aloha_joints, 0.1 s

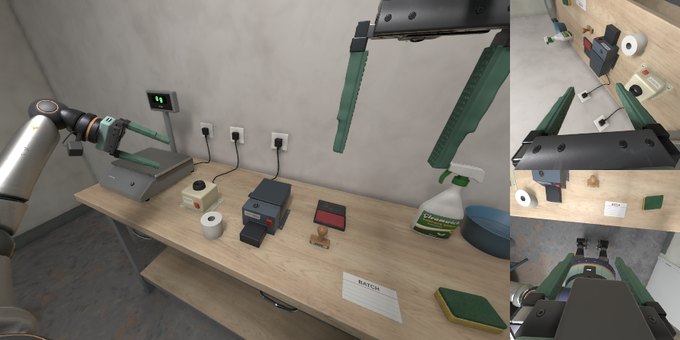R joints 152 2 -111 57 152 -111 56, 347 -12 436, 0 0 -100, 0 -100 0, 80. L joints 38 79 5 73 -62 95 -150, 438 482 303, 57 -64 -52, -20 50 -84, 80. Torso joints 340. Camera 122 39 508, 79 37 -48, 42 -91 0
[0.662, 1.375, 0.087, 1.269, -1.076, 1.658, -2.615, 1.00, 2.658, 0.028, -1.933, 1.000, 2.647, -1.937, 0.973, 1.00, 0.340]

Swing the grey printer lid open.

[0.741, 1.209, -0.009, 1.170, -1.184, 1.611, -2.654, 1.00, 2.658, 0.029, -1.933, 1.002, 2.647, -1.936, 0.973, 1.00, 0.341]
